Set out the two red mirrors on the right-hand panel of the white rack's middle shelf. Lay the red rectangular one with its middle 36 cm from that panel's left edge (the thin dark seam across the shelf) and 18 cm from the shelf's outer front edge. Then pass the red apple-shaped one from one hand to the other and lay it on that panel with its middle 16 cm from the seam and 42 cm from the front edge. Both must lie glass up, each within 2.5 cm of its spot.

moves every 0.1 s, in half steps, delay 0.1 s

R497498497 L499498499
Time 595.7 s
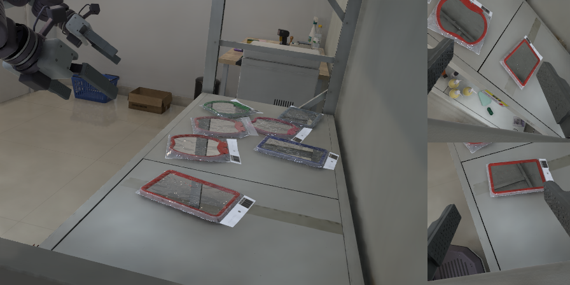C523 R449556438546558567588477459104e430534338 L436559545586550490512462408104e316543552

hold
L503494500
L508490503503500500500
L518486505504502501500
L528482503508504503500
L538476502508504503500
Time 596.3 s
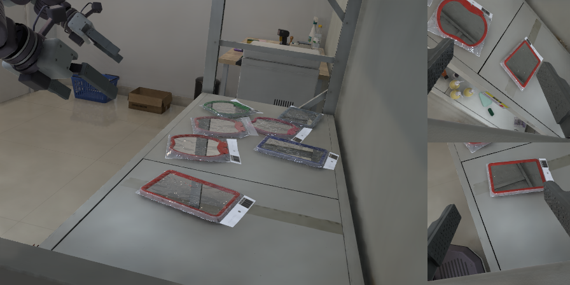C523 R449556438546558567588477459104e430534338 L438558546586551490511463408104e318541554

L550472499508506503500
L562470495508506503500
L571470487508508503500
L582470479507508502500
L591472467504510501500
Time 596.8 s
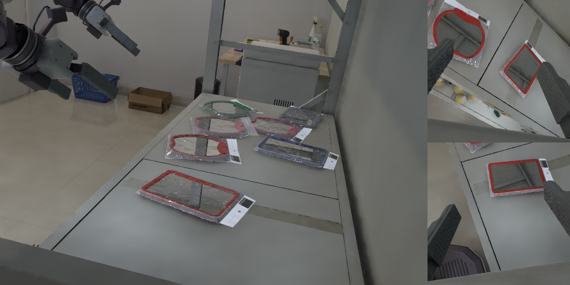C523 R449556438546558567588477459104e430534338 L450553546584554490508469405104e334530564

L600478453501512501500
L604488441499512501500
L607498427493512501500
R497498500 L606508417489512503500e650512514
L602520407482510504500e647522502
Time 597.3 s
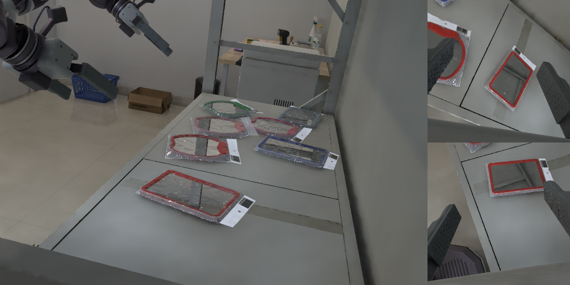C523 R449556438546558567588477459104e430534338 L474548536581556483500471404104e365524572

L598532400477508505500e646542492
L591544395474506508500e640560484
L581556394470506509500e631574474
L569566396467502512500
L557576400464498518500e603602456
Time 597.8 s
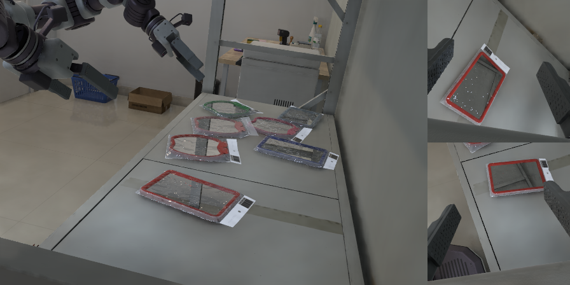C523 R449556438546558567588477459104e430534338 L500558510575556465495452412104e399535570

L547580407463496519500e591612448
L535592416463494522500e569626444
L527592424464492523500e550616443
L515592432466490525500e536608443
L508592439467488524500e522604442
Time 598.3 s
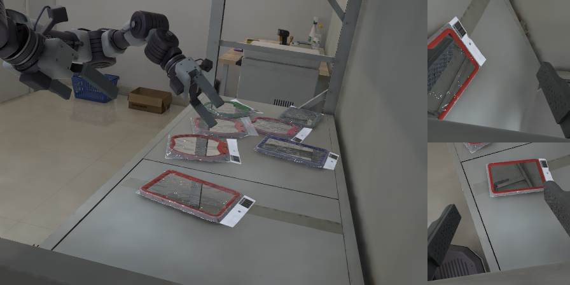C523 R449556438546558567588477459104e430534338 L512578489567555450508428431104e418560558

L502588448470488524500e511596445
L496582453474488522500e505588445
L494574462478488521500e499576450
L489564469483490520500e495562457
L489552477486492517500e493548465
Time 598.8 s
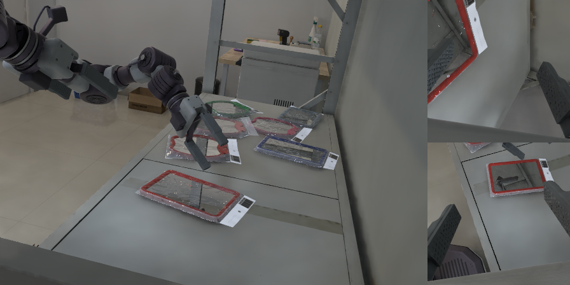C523 R449556438546558567588477459104e430534338 L513599477561555443529417452104e421583546

L490538481489494511500e493536473
L493524487493494507500e496524482
L496512493
hold
L497498500500500500500
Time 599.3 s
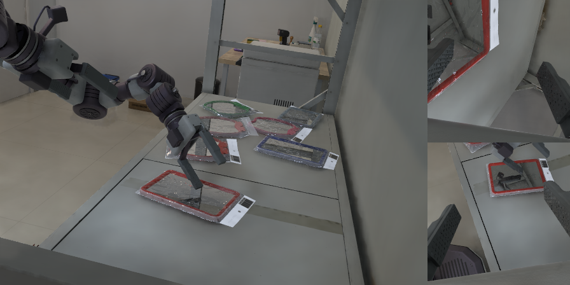C523 R449556438546558567588477459104e430534339 L511609473559556442539417461104e419591540

hold
hold
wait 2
L497496497
L496494496
hold
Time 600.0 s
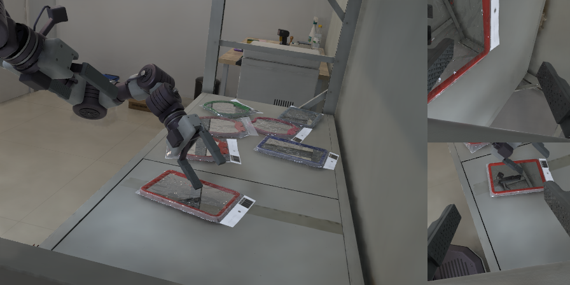C523 R449556438546558567588477459104e430534339 L511609473559556442540417461104e419591540

hold
L497498500
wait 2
L499502499
L499508499
L497512497
L496512499
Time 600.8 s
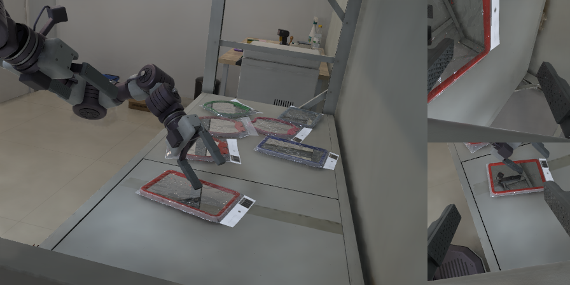C523 R449556438546558567588477459104e430534339 L511609473559556441540417461104e419591540

L497510500
L497510500
L499498499
hold
hold
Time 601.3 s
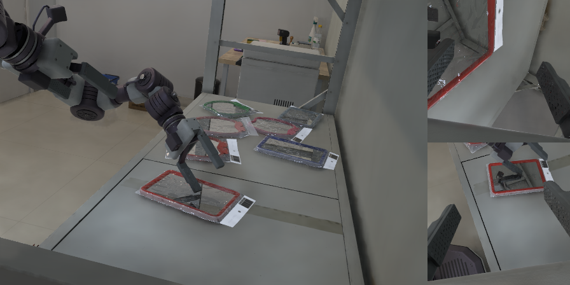C523 R449556438546558567588477459104e430534339 L511611473559555441539417461103e418592540

hold
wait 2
L497502500
L494506500
L477506502
L456506506500500500500
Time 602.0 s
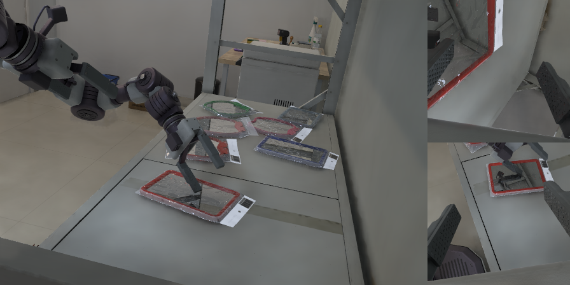C523 R449556438546558567588477459104e430534339 L511611473559555441539417461103e417592540

L430504514499502499500
L415504516
L406504518499502499500
L405506517499500499500
L405504517499500499500e409504530
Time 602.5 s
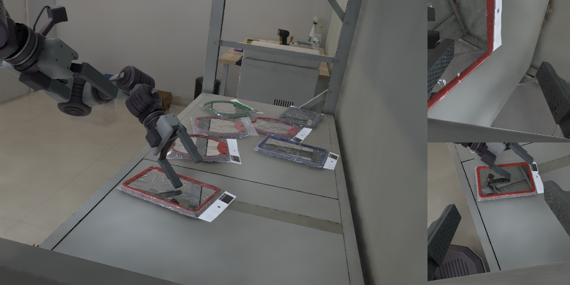C523 R449556438546558567588477459104e430534339 L496611476560553440538415462102e404592548

L405504517499500499500
L405504517497502500500
L408506517497502500500
L421506513
L435502510499500499460
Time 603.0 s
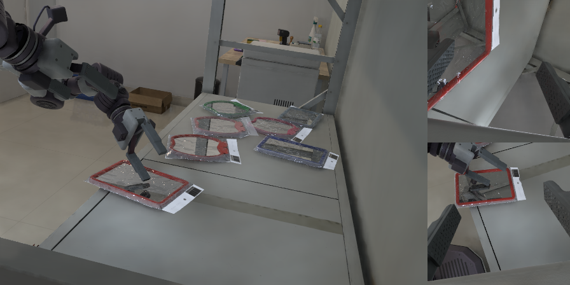C523 R449556438546558567588477459104e430534338 L474610481562550439536414465102e380592554

L457486508494500494460
L470470512489502489460
L458470532485502484500
L434488556482502481500
L417502572479500478500
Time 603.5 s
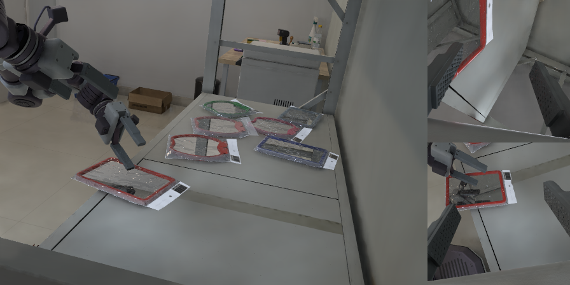C523 R449556438546558567588477459104e430534338 L465607484564544437531410469082e363593553

L413506576479500478500
L413508576479500478500
L414510575479500478500
L415514576479500478500
L420520569479500478500
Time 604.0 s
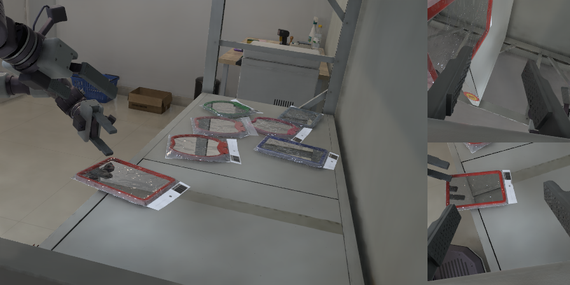C523 R449556438546558567588477459104e430534338 L445608501569522431515402484060e332591542

L444548549483500483500
L469574525486500488500
L490578507492500491500
L497564500496500496500
L499538496
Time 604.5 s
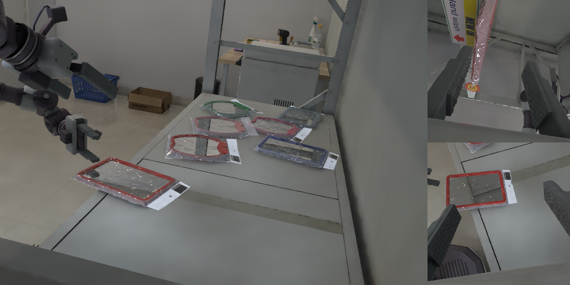C523 R449556438546558567588477459104e430534338 L432621514571501430501400499060e328591539

hold
hold
L497498500500500500500
hold
hold
L513498487500500500494
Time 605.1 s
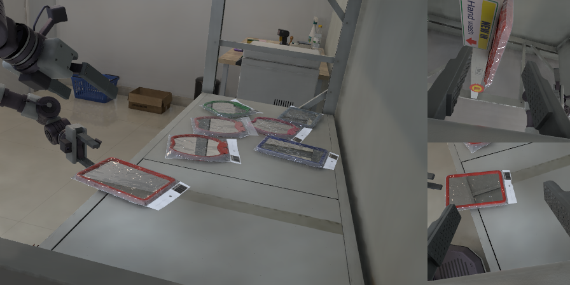C523 R449556438546558567588477459104e430534338 L432626514571500430500400500060e330592540

L527498474500502500485e517526489
L546498458
L552498450500502500483
L550498451
L542498457500500500495
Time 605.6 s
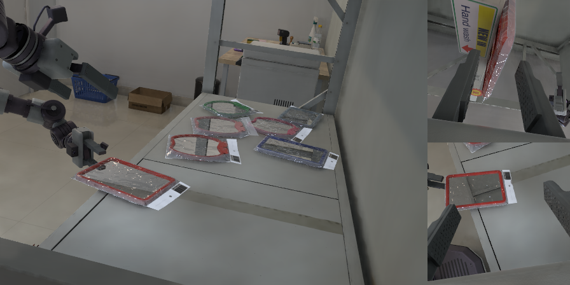C523 R449556438546558567588477459104e430534338 L440626507570500429500400500039e334598537

L532498467
L523498475
L512498486
L502498493
hold
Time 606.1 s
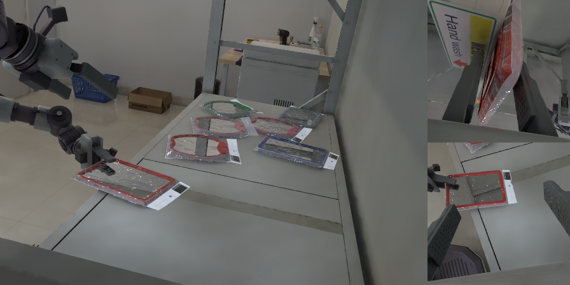C523 R449556438546558567588477459104e430534338 L448626499570500429500400500034e339603535

L497498500500500500466
hold
hold
hold
hold
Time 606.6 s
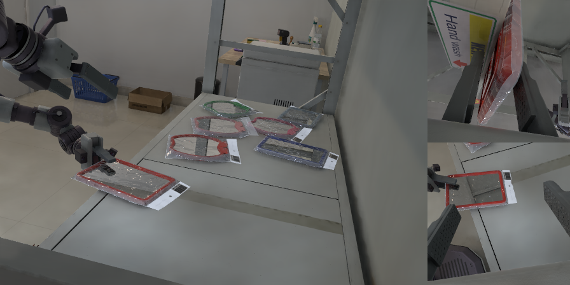C523 R449556438546558567588477459104e430534338 L447626499570500429500400500034e339603535

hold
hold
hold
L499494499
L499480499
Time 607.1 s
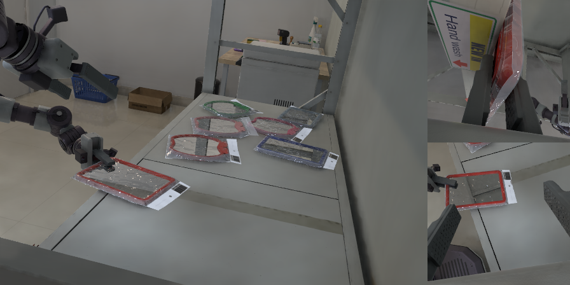C523 R449556438546558567588477459104e430534338 L447626499570500429500400500015e339603535

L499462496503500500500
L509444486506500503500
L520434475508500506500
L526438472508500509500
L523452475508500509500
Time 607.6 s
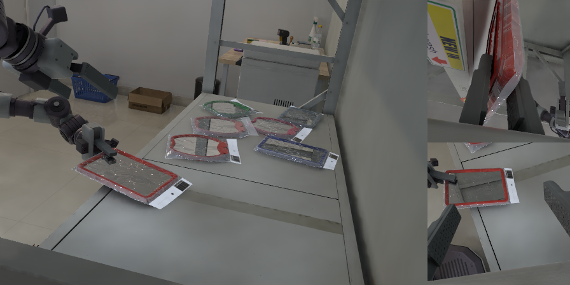C523 R449556438546558567588477459104e430534338 L449617497570505429503400496018e338602535

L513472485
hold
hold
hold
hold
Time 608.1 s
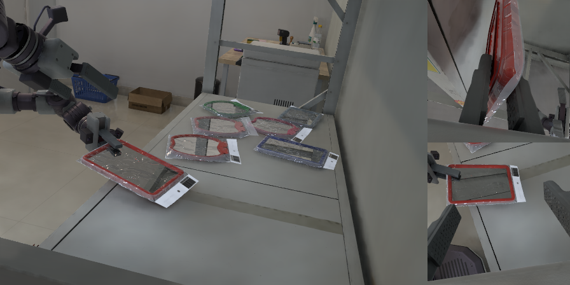C523 R449556438546558567588477459104e430534338 L453611494570510429507401493018e340601537

L509492475503502506500
L522484448505504511500
L535476416508506514500e572520511
L544474399510508519500e599522516
L546470392510510521500e627518522
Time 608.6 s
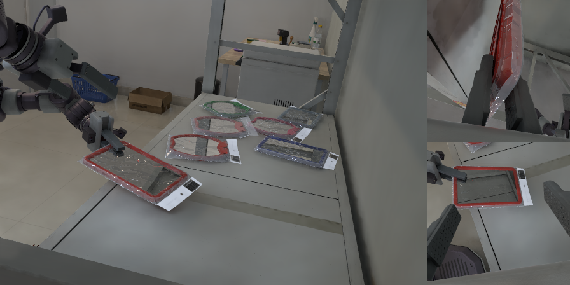C523 R449556438546558567588477459104e430534338 L457609485567517428513402489015e347603539

L546468392511510523500e651506524
L546468392511510523500
L546468392510508521500
L544468390510510521500
L543472395510510521500
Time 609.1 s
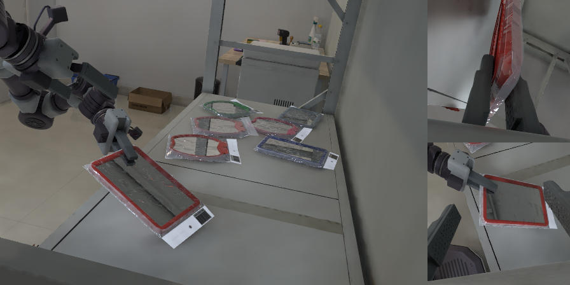C523 R449556438546558567588477459104e430534339 L467603462558534426529407480015e383604543

L538488410510508519500
L529508433508506514500
L513522459
L502524484501500504513
L496518499
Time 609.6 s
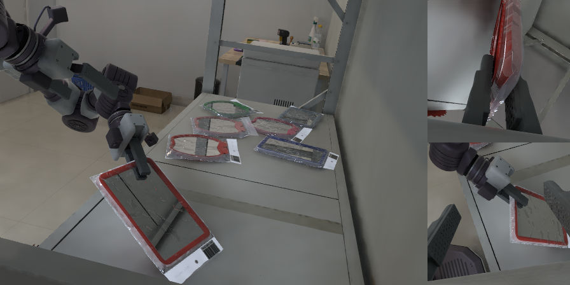C523 R449556438546558567588477459104e430533339 L477602440547548426542414470015e414600534

hold
hold
L499500499500500500532
L494512500501502501500
L490524504503502503500
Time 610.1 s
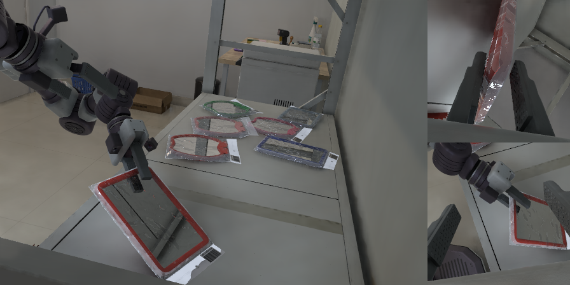C523 R449556438546558567588477459104e430534339 L477604440547549426542414470033e413601533

L486540508504500507500
L483550514506500509500e476516498
L480556514507500510500
L476554515507500510500
L470538521508500509500
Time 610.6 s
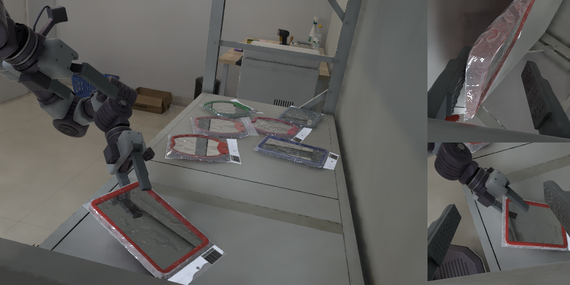C523 R449556438546558567588477459104e430534339 L474614442543554427547418467060e408604534

L461520526507500507500
L457506528506500506500
L456502529504500507500
L456500529506500509500
L457494528506500509500
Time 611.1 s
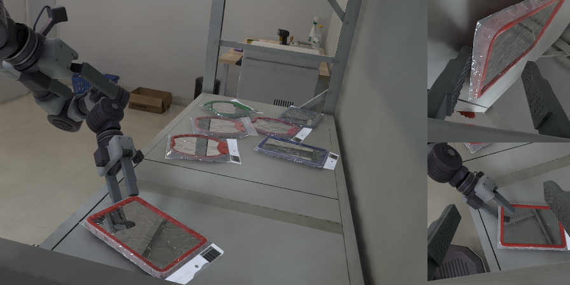C523 R449556438546558567588477459104e430534339 L466620449540560430552423463060e402602540

L471468522
L487442515e535434544
L501436513e543430539
L507450513
L506470509
